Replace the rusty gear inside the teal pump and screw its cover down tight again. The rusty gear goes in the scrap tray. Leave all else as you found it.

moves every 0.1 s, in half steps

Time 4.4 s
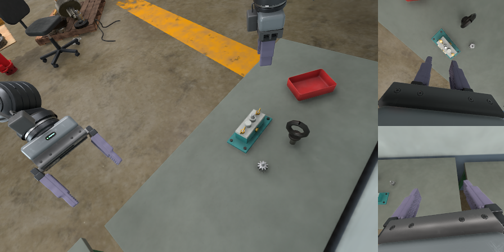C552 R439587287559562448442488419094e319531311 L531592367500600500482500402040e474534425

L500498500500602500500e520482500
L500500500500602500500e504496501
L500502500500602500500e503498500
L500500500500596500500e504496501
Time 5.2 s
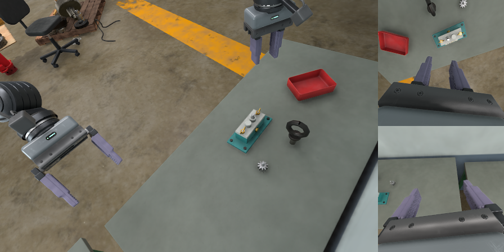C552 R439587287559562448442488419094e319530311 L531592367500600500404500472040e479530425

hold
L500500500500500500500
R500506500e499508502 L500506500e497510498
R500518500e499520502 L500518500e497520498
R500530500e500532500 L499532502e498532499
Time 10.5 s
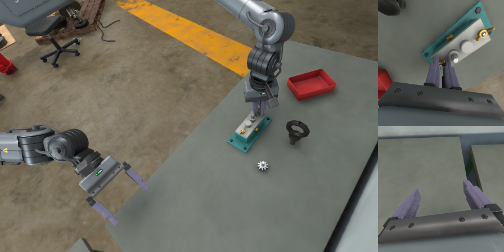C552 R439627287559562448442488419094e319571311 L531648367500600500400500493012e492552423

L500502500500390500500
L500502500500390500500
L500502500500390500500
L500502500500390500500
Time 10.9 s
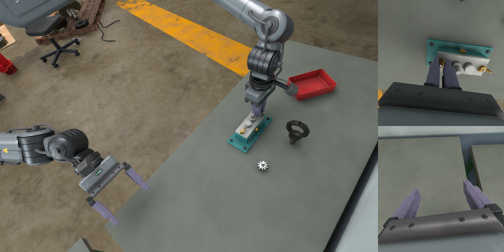C552 R439627287559562449442488419094e319571311 L531648367500600500438500421012e491554424

L500502500500390500500
L498500499500390500500
L498500499500390500500
L498500499500390500500e490522507
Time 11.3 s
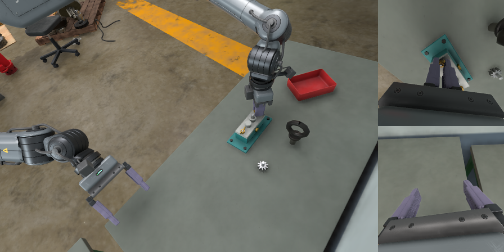C552 R439627287559562449442488419094e319571311 L531648367500600500517500401012e490557426

L498500499500390500500
L498500499500392500500
L498500499500390500500
L500500497500390500500
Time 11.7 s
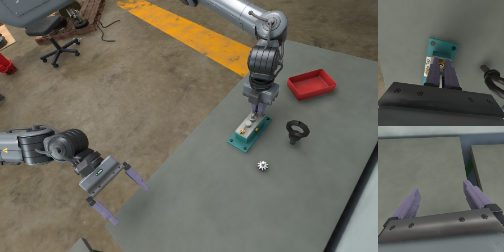C552 R439627287559562448442488419094e319571311 L531648367500600501584500446012e488562427

L500500497500390500500
L500500497500390500500
L500500497498390499500
L501500498498390499500
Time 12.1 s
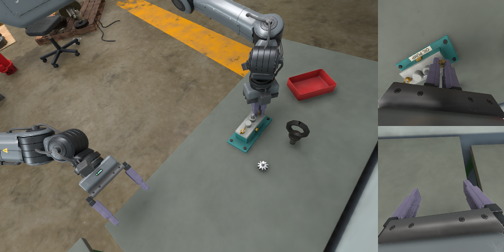C552 R439627287559562448442488419094e319571311 L531648367500600501597500526012e484567428

L501500498498390499500
L501500498498390499500
L501500498498390499500
L501502498498392499500
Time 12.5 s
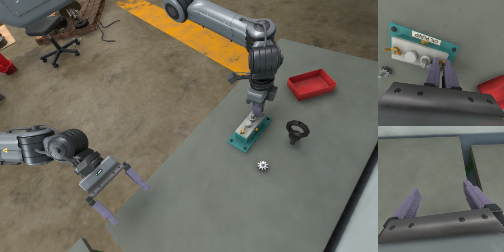C552 R439627287559562448442488419094e319571311 L531648367500600500546500589012e478573429

L501500498500390500500
L501500498500390500500
L501500498500390500500
L501500498500390500500
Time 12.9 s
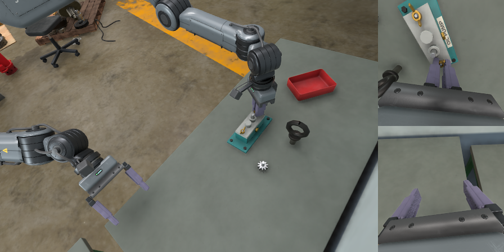C552 R439627287559562448442488419094e319571311 L531648367499600500464500593012e470579429

L501502498501392498500
L503502500501392498500
L503502500500390500500
L500502500500414500510
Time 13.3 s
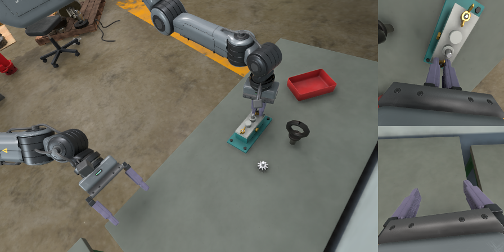C552 R438627287559562448442488419094e319571311 L531648367499600500408499539012e465581428

L500502500500460500507
hold
hold
hold
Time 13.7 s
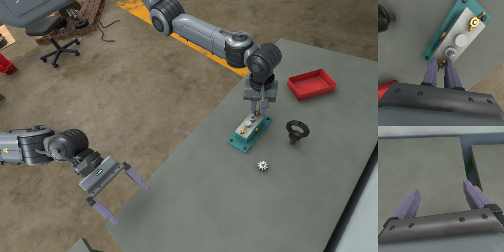C552 R439627287559562448442488419094e319571311 L531649367499600500405499530019e465582427

L503498500
L503490500
L500474500
L498472499
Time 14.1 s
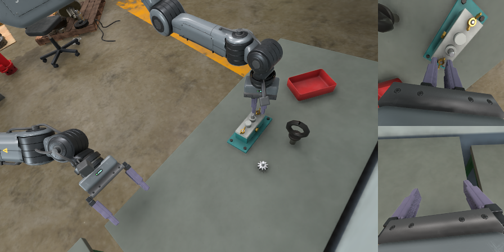C552 R439627287559562448442488419094e319571311 L531645367500600500405500530019e464582427

L500486500
L500498500
hold
hold
L500500500500544500500
